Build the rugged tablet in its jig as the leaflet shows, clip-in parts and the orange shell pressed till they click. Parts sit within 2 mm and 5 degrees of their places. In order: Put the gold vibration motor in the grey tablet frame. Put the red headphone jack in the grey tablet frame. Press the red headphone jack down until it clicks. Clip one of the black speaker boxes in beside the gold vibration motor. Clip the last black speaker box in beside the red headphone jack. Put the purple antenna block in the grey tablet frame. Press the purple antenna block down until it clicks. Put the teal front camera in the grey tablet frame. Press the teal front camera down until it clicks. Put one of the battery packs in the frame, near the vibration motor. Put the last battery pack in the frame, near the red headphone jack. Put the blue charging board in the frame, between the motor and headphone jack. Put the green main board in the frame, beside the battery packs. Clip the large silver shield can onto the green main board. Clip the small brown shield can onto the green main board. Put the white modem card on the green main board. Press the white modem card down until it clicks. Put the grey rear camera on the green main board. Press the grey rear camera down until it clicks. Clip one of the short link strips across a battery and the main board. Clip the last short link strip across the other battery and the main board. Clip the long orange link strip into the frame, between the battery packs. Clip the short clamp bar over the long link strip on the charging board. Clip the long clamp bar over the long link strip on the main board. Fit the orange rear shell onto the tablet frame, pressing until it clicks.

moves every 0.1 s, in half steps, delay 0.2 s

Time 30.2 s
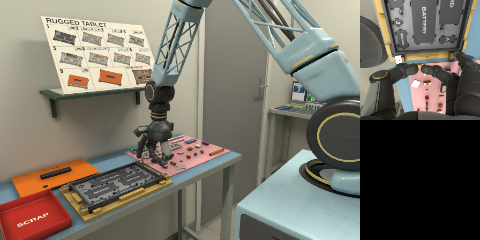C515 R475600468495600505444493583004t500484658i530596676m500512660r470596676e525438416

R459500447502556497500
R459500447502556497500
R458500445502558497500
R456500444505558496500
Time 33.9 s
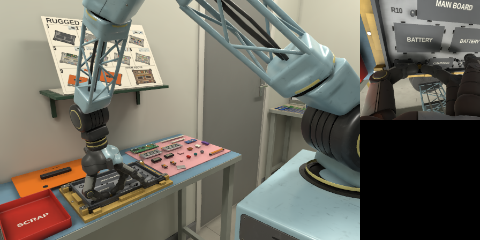C515 R442609424511599510573485567004t500484658i530611668m500512660r470611668e488456359

Rt500504498i500504497m500495498r500504497
Rt500501499i500501499m500498499r500501499
Rt500499500i500499500m500501500r500499500
hold
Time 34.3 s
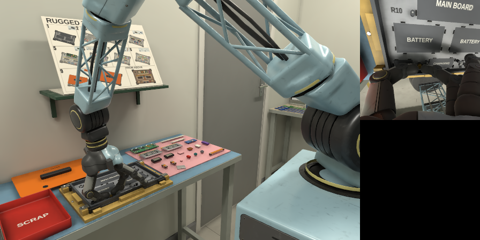C515 R442609424511599510573485567004t500484658i530613666m500512660r470613666e488455359

Rt500498500i500499501r500499501
Rt500498500m500502500
Rt500496500m500504500
hold
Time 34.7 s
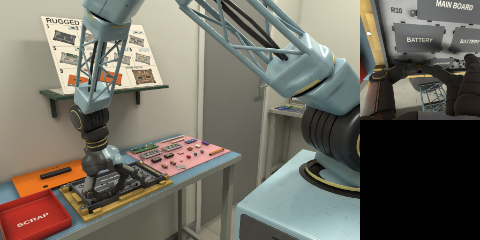C515 R442609424511599510573485567006t500483658i530611667m500513660r470611667e488455359

Rt500497500
Rt500499500i500506495m500502500r500506495
Ri500510493r500510493
Ri500511492r500511492
